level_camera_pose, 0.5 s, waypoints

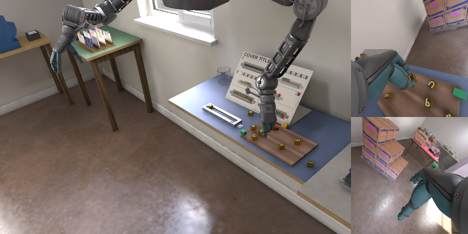R -544 461 1184, 0 100 0, -69 0 -72, 96, tips 15 -12 123, 21 106 124, 4 106 125, -13 107 122. L 293 821 1011, 1 100 5, 11 -5 99, 10, tips 15 -29 124, 15 -63 125, 6 -45 63, -10 -43 56. Base. Camera 891, -8 56 83, 99 14 0
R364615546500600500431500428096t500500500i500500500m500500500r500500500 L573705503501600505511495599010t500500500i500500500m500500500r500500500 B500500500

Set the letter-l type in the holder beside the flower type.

L547705544506599509551489585000t501486497i502514496
